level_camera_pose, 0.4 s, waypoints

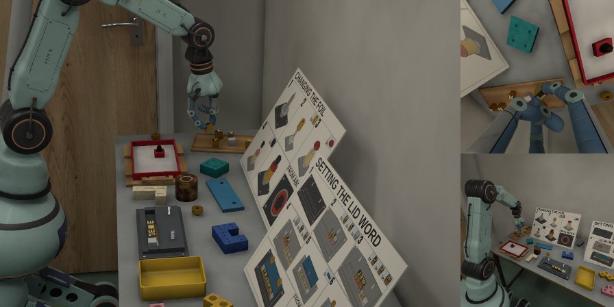R -45 798 1916, 13 99 3, -68 6 73, 25, tips 0 29 102, 16 9 148, -13 6 147. Base. Camera 901, 1 42 91, 100 -1 0
R489699729513599503432506573025t500500500i500500500m500500500 B500500500

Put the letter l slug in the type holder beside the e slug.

R487698707522597505502495600010t500500499i486497493m511500495
